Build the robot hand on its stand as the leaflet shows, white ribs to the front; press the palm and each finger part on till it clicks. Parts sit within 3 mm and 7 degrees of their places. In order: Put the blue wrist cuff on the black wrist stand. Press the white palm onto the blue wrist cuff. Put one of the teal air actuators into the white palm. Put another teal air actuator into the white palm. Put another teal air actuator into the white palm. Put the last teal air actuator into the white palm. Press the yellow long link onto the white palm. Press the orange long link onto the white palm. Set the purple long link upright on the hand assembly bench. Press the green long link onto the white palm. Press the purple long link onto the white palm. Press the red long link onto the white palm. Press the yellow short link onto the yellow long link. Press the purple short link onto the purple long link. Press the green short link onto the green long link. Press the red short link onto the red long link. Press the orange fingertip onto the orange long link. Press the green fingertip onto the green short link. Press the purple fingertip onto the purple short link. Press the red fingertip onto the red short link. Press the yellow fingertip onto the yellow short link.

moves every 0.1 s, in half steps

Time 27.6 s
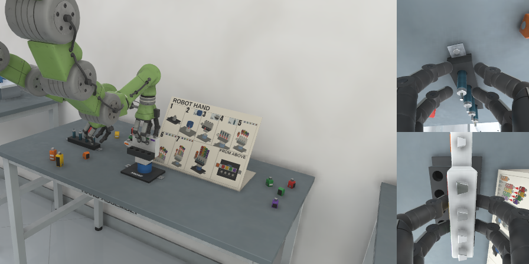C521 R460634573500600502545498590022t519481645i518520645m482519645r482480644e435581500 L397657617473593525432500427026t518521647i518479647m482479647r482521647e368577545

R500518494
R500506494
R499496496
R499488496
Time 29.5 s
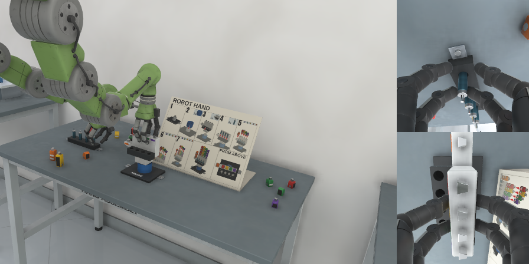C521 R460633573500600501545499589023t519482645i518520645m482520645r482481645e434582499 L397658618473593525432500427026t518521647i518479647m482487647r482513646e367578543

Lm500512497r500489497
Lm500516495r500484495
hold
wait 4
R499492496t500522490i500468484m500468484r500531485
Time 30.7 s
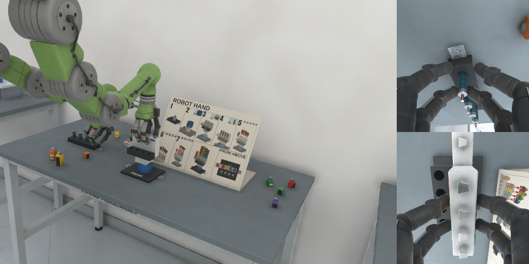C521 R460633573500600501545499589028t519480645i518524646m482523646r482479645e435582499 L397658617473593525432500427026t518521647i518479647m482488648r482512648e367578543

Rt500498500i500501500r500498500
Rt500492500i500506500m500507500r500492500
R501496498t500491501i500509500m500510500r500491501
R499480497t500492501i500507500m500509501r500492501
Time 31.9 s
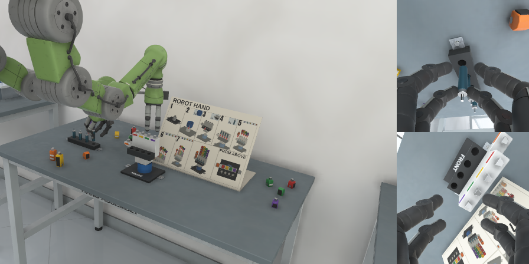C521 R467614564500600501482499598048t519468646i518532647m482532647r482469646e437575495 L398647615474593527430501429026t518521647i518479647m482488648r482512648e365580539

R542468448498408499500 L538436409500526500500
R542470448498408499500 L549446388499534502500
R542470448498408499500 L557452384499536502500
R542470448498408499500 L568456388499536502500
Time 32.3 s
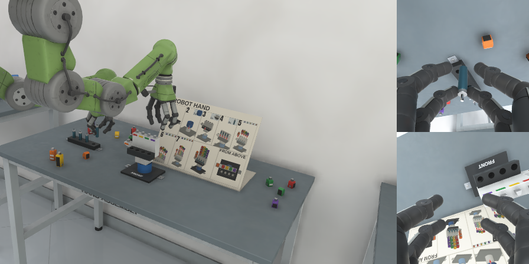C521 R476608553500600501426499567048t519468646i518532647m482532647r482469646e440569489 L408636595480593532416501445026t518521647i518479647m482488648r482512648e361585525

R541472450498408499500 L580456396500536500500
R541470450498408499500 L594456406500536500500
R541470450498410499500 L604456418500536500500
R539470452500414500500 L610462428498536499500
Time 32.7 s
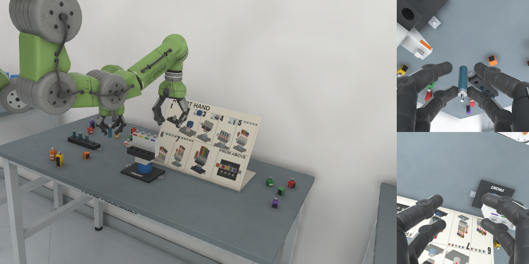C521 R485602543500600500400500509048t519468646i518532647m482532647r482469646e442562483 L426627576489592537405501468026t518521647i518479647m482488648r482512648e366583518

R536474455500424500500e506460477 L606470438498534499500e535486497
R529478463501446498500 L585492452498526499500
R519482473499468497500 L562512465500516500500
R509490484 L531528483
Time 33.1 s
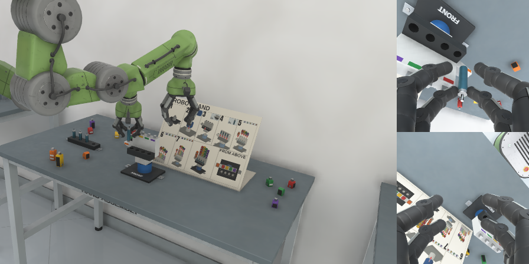C521 R492598535500600500405500468048t519468646i518532647m482532647r482468646e442556479 L445625565495592538401500487026t518521647i518479647m482488648r482512648e376579516

L508532494
R496498499500500500500 L496524499
hold
R496498499
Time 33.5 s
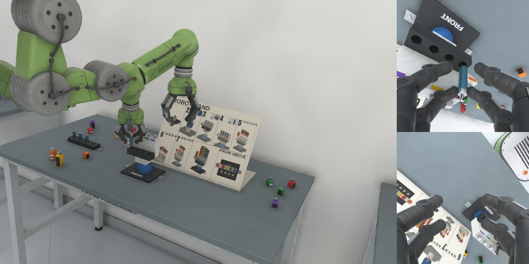C521 R492597535500600500406500467048t519468646i518532647m482532647r482468646e443556479 L446630565496592538401501487026t518521647i518479647m482488648r482512648e376580516

hold
hold
hold
R496498501 L497498501
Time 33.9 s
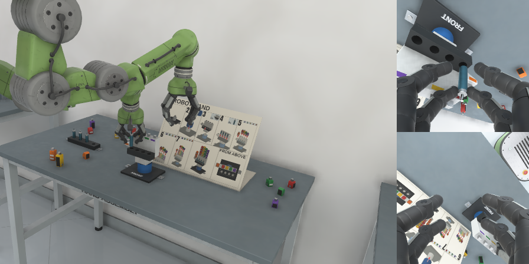C521 R492597535500600500406500467048t519468646i518532647m482532647r482468646e443556479 L446630564496592538401501487026t518521647i518479647m482488648r482512648e376580516

L497498503
R496498501 L497498503
hold
hold
L498504499498502499500
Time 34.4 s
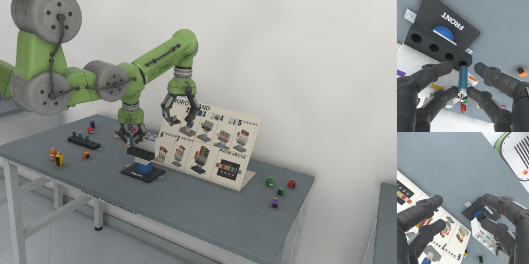C521 R492597535500600500406500467048t519468646i518532647m482532647r482468646e443556479 L446630565496592538401501487026t518521647i518479647m482488648r482512648e376580516

L498508499499502497500
L497508501
L497508501
L498506499
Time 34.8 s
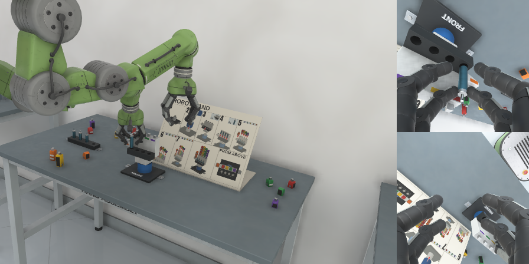C521 R492597535500600500406500467048t519468646i518532647m482532647r482468646e443556479 L447632565497593538401502488026t518521647i518479647m482488648r482512648e376581516

L496506499
L499506497
L496506499
L498502499
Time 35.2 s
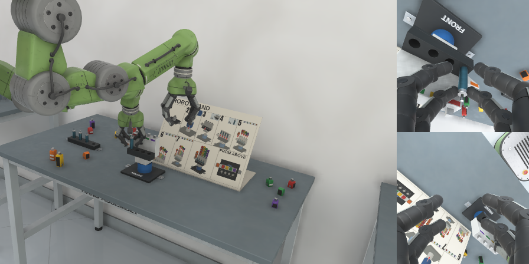C521 R492597535500600500406500467048t519468646i518532647m482532647r482468646e443556479 L447633565497593538401502488026t518521647i518479647m482488648r482512648e375581516

hold
hold
hold
L496504499
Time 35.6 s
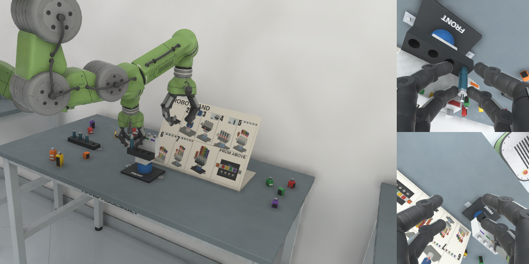C521 R492597535500600500406500467048t519468646i518532647m482532647r482468646e443556479 L447633565497593538401502488026t518521647i518479647m482488648r482512648e375581516

L496510499
L496514499
L498512499
L498508499
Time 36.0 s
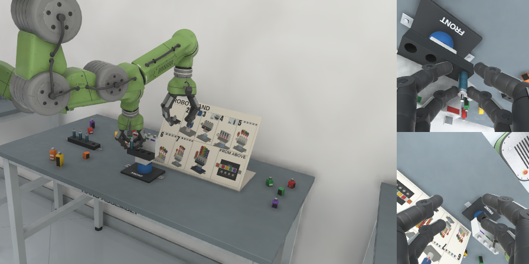C521 R492597535500600500406500467048t519468646i518532647m482532647r482468646e443556479 L447636565497593538401502488026t518521647i518479647m482488648r482512648e375581516

L498506499
hold
hold
hold
Lm500508497r500492497
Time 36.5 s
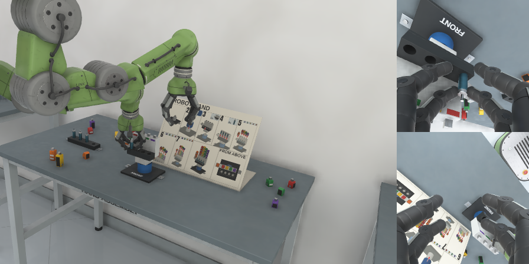C521 R492597535500600500406500467048t519468646i518532647m482532647r482468646e443556479 L447637565497593538401502488026t518521647i518479647m482488648r482512648e375582516

Lm500501500r500499500
Lt500501500i500499500m500499500r500501500
Lt500502500i500498500m500498500r500501500
Lt500501500i500499500
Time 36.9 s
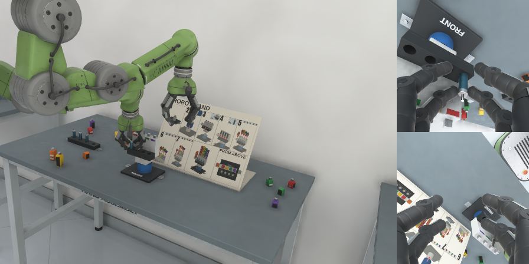C521 R492597535500600500406500467048t519468646i518532647m482532647r482468646e443556479 L447637565497593538401502488027t518522647i518478647m482487648r482514648e375582516

Lt500498500i500501500
Lt500497500i500503500
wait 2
Lr500499499
L498488499m500498500
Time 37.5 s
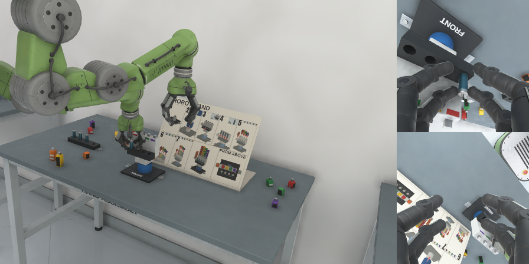C521 R492597535500600500406500467048t519468646i518532647m482532647r482468646e443556479 L447637565497593538401502488023t518520647i518481647m482487648r482515648e375582516

L498472499
L496450501
L495432503498498499500
L482438515498494499500m500498500r500502500
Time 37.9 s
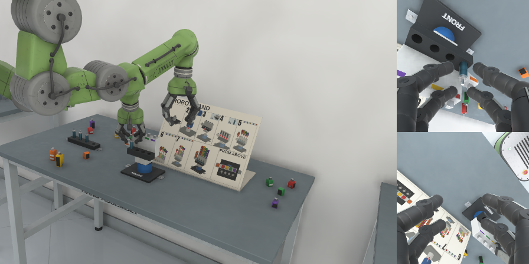C521 R492598535500600500406500467048t519468646i518532647m482532647r482468646e443556479 L446628565498593537401502488023t518520647i518481647m482485648r482514647e375580516

L462460534500490500500m500494499r500506500
L437490557499482502500m500495499
L420514579499472502500m500497499
L407532592501466503500
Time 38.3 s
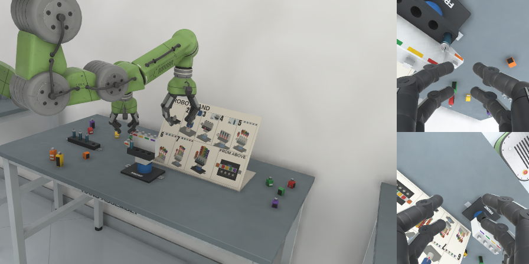C521 R492597535500600500406500467048t519468646i518532647m482532647r482468646e443556479 L436624576493593536403502476023t518520647i518481647m482481647r482519647e372580520

L402540594501464503500r500500499
L402540594499464502500
L402540594499464502500
L402542594502464501500
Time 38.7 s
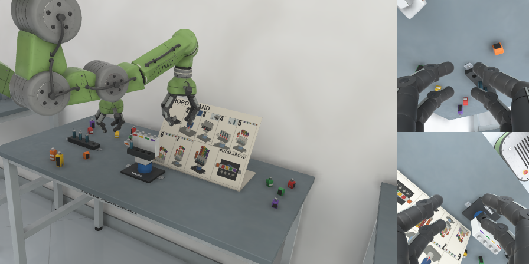C521 R492597535500600500406500467048t519468646i518532647m482532647r482468646e443556479 L416633596483593532412500452023t518520647i518481647m482481647r482519646e366581528

L404540595502464501500
L407540592502466501500
L411536587502468501500
L424530572502476501500
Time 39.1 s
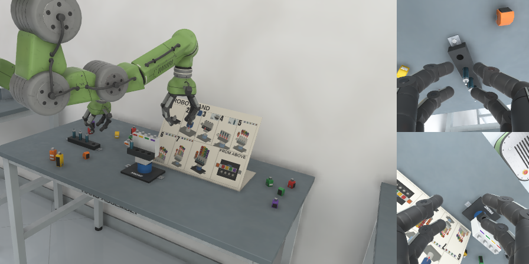C521 R492597535500600500406500467048t519468646i518532647m482532647r482468646e443556479 L396642615475593527427500432023t518520647i518481647m482481647r482519646e363580538

L445520552502486501500
L470512528502494501500
L489502509
L497498501
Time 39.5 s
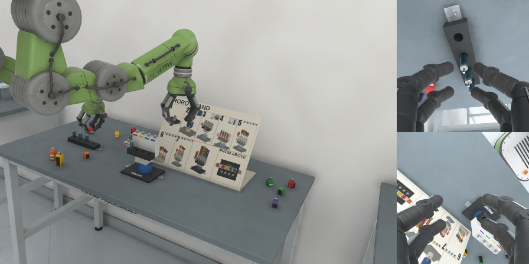C521 R492597535500600500406500467048t519468646i518532647m482532647r482468646e442556479 L389645622472593525432500427023t518520647i518481647m482481647r482519646e362578543

hold
hold
hold
hold
L501498498
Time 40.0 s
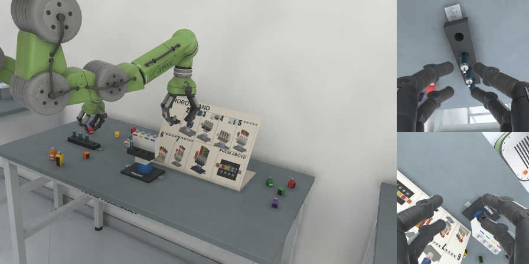C521 R492597535500600500406500467048t519468646i518532647m482532647r482468646e442556479 L389645622472593526432500427023t518520647i518481647m482481647r482519646e362578543

hold
hold
hold
L497516495t500501500i500498500m500498500r500502500
L496536494
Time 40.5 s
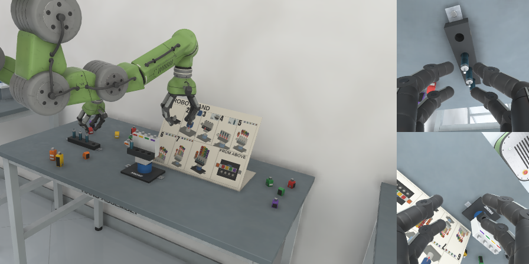C521 R492597535500600500406500467048t519468646i518532647m482532647r482468646e442556479 L389646622472593526432500427023t518520647i518481647m482481647r482519646e362578543

L496548494
L497548497t500501500
L499538497
L499526497
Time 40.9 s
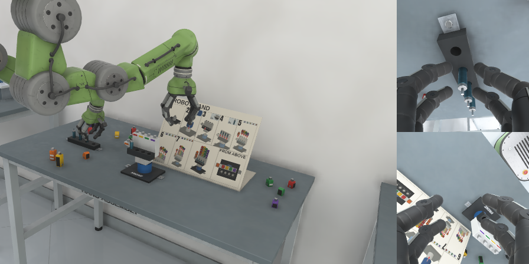C521 R492597535500600500406500467048t519468646i518532647m482532647r482468646e442556479 L389656622472593525432499427026t518521647i518479647m482479647r482521646e363579544

L500512500501500498500
hold
hold
hold
hold
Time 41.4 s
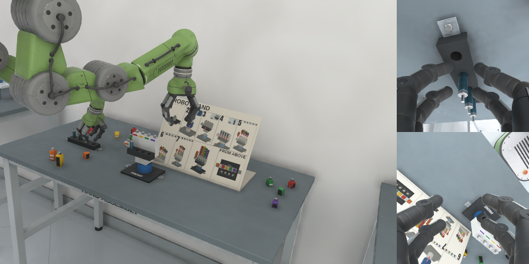C521 R492597535500600500406500467048t519468646i518532647m482532647r482468646e442556479 L389658622473593525432500427026t518521647i518479647m482479647r482521646e363579545

L499498497m500509500r500491500
Lm500514499r500486499
Lm500514498r500486498
Lm500511498r500490498
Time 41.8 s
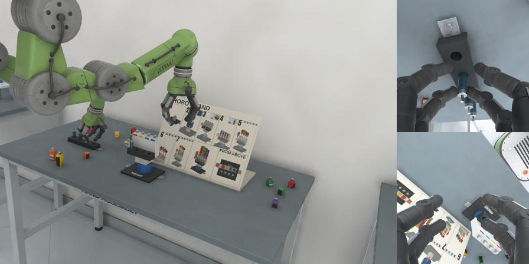C521 R492597535500600500406500467048t519468646i518532647m482532647r482468646e442556479 L389658622473593525432500427026t518521647i518479647m482487647r482513647e363579544

Lm500517494r500484495
Lr500483494
hold
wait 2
L498480499
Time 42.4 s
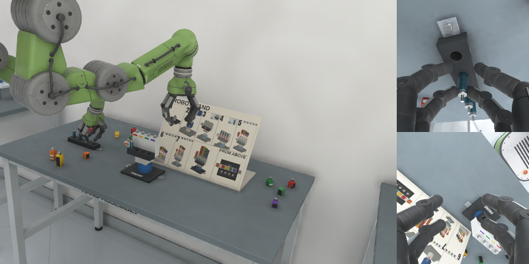C521 R492597535500600500406500467048t519468646i518532647m482532647r482468646e443556479 L389657622473593526432500427026t518521647i518479647m482488647r482512647e363579544

L499458496
L507438485500502500500
L515428467500506500500
L535426438500514500500
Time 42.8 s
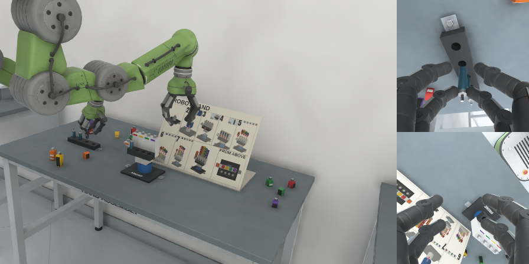C521 R492597535500600500406500467048t519468646i518532647m482532647r482468646e442556479 L390647619473593526430500428026t518521647i518479647m482488648r482512648e361580540

L551430407500522500500
L564438388499528502500
L571442384499530502500
L579446387499530502500
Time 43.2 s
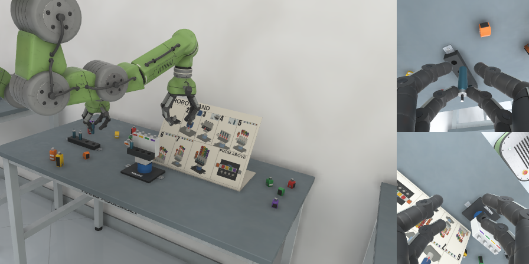C521 R492597535500600500406500467048t519468646i518532647m482532647r482468646e443556479 L403633598479592531418501442026t518521647i518479647m482488648r482512648e360583526

L585448393498528499500
L595448403498528499500e534490473
L603446409498530499500
L613446419499530502500
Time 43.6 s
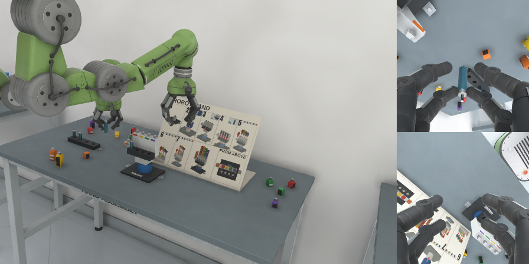C521 R492598535500600500406500467048t519468646i518532647m482532647r482468646e443556479 L422623579486592535408501460026t518521647i518479647m482488648r482512648e365581519

L616450426499530502500
L614468434498528499500
L606492440499526497500
L580528454499522497500
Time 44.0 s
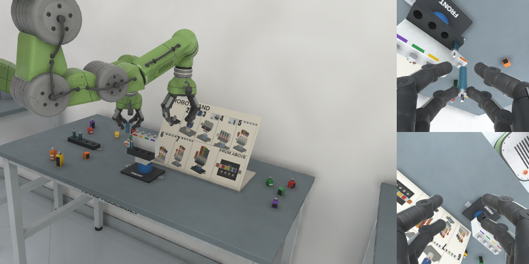C521 R492598535500600500406500467048t519468646i518532647m482532647r482468646e443556479 L445617565492592538402500479026t518521647i518479647m482488648r482512648e379574517

L552556471501516498500
L524564485501510498500
L506552494499506497500
L498530499
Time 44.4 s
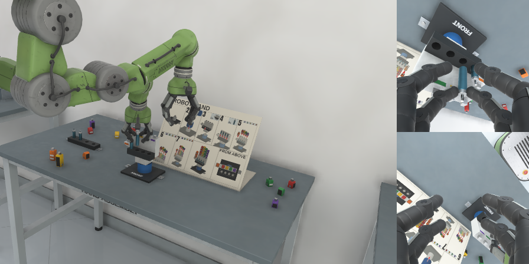C521 R492598535500600500406500467048t519468646i518532647m482532647r482468646e443556479 L453628561495592538401500487026t518521647i518479647m482488648r482512648e382575515

hold
L498500499
hold
hold
hold
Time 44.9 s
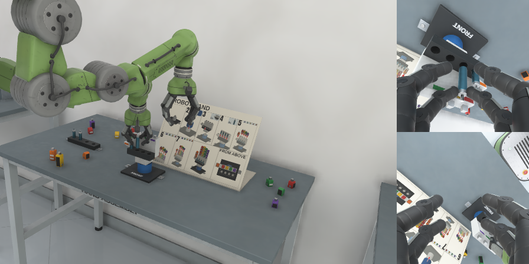C521 R492598535500600500406500467048t519468646i518532647m482532647r482468646e443556479 L453629561496593538401501487026t518521647i518479647m482488648r482512648e381576516

L496498501
L494498500
hold
hold
hold
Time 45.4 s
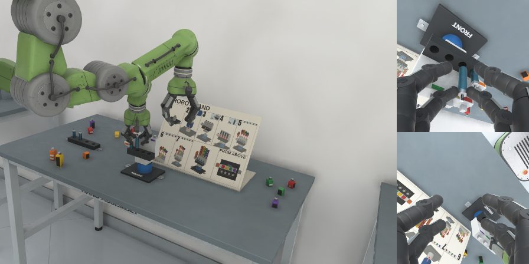C521 R492597535500600500406500467048t519468646i518532647m482532647r482468646e443556479 L453629561496593538401501487026t518521647i518479647m482488648r482512648e381576515

L498504499
L498508499503502499500
L498510499
L498508499
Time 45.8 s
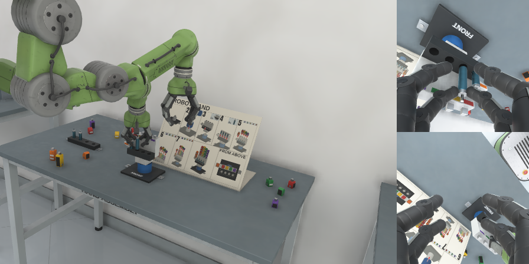C521 R492598535500600500406500467048t519468646i518532647m482532647r482468646e443556479 L453631561496592539401501488026t518521647i518479647m482488648r482512648e381577515

L498508499
L496506499
L496506499
L498504499
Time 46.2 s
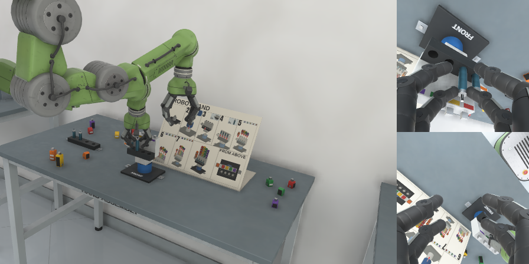C521 R492597535500600500406500467048t519468646i518532647m482532647r482468646e443556479 L453633561496592539401501488026t518521647i518479647m482488648r482512648e381577515

hold
L498500499
hold
L496498499
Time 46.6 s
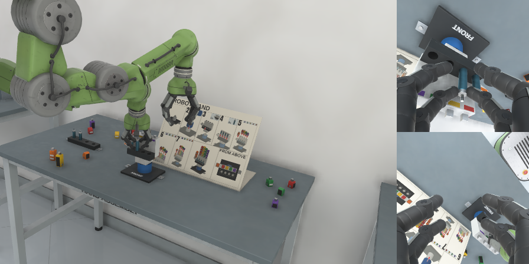C521 R492597535500600500406500467048t519468646i518532647m482532647r482468646e443556479 L453633561496592539401501488026t518521647i518479647m482488648r482512648e381577515

L496498499
L496504499
L498508499
L498512499
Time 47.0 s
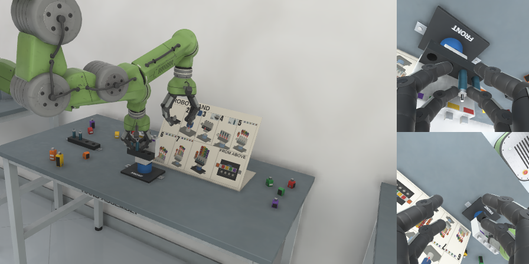C521 R492597535500600500406500467048t519468646i518532647m482532647r482468646e443556479 L453634561496592539401501488026t518521647i518479647m482488648r482512648e381577515

L498512499
L496510499
L496504499
L496502499
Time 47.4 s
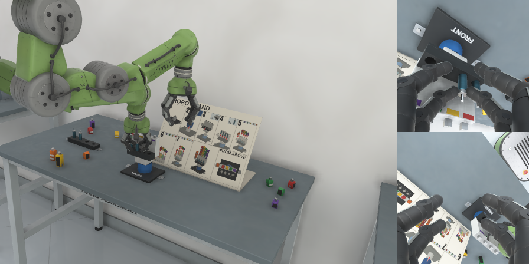C521 R492598535500600500406500467048t519468646i518532647m482532647r482468646e443556479 L453636561496592539401501488026t518521647i518479647m482488648r482512648e381578515

hold
hold
L498498499
Lm500512495r500488495
Lm500504499r500496499
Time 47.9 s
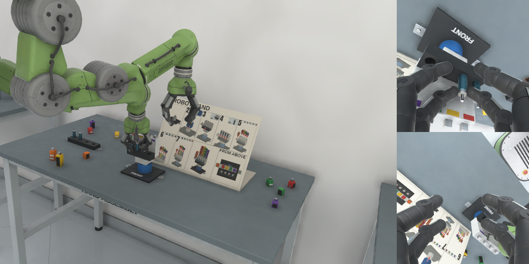C521 R492598535500600500406500467048t519468646i518532647m482532647r482468646e443556479 L453637561496592539401501488026t518521647i518479647m482488648r482512648e381578515

Lm500499500r500501500
Lt500502500i500498500m500499500r500501500
Lt500501500i500499500m500499500r500501500
Lt500499500i500501500
L498494499t500497500i500503500
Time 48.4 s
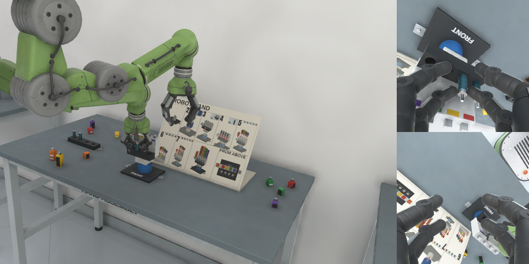C521 R492597535500600500406500467048t519468646i518532647m482532647r482468646e443556479 L453636561496592539401501488027t518521647i518478647m482486648r482514648e381578515

L498478499
L496460499
L491444501500498500500m500498499r500502499
L483438507500496500500m500494499r500506499
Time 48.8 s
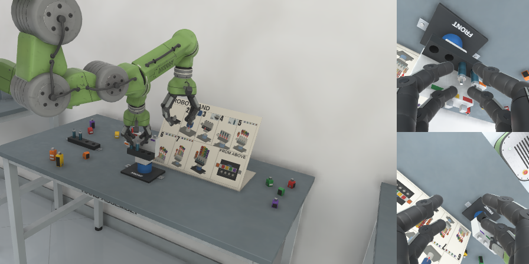C521 R492598535500600500406500467048t519468646i518532647m482532647r482468646e443556479 L452628561497592539401502487023t518519647i518481647m482485647r482515647e380577515

L457454522500492500500m500495499r500505499
L428480535499488502500
L399506551499480502500e444528511
L383520561499474502500e437532511
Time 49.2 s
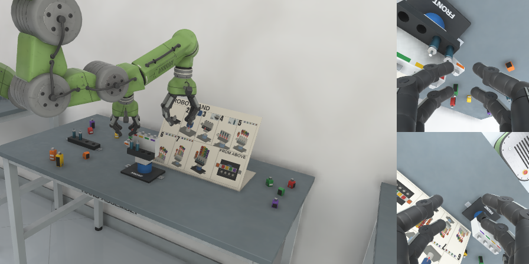C521 R492598535500600500406500467048t519468646i518532647m482532647r482468646e443556479 L437625570493592538403501477023t518519647i518481647m482481647r482519647e372579517

L377530569499470502500e437530513
L380530572500468500500e443522513
L384534578499468502500e456518519
L390534586499468502500e467514525
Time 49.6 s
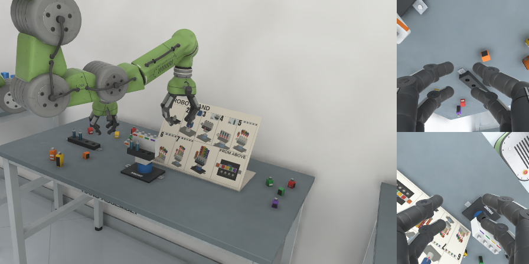C521 R492597535500600500406500467048t519468646i518532647m482532647r482468646e443556479 L412632585484593534410501457023t518519647i518481647m482481647r482519647e360584519

L400534596499470502500
L406534602502470501500
L412532608502470501500
L420532611502470501500
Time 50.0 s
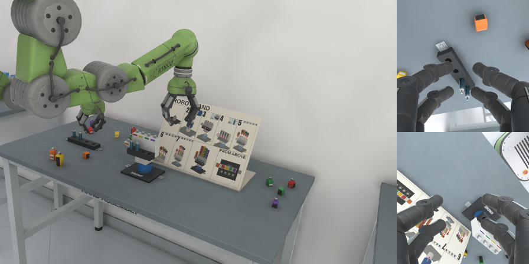C521 R492597535500600500406500467048t519468646i518532647m482532647r482468646e443556479 L393639606477593529422500438023t518519647i518481647m482481647r482519647e357585528

L426530611502472501500
L432528600502478501500
L448518576502486501500
L465510550503492499500
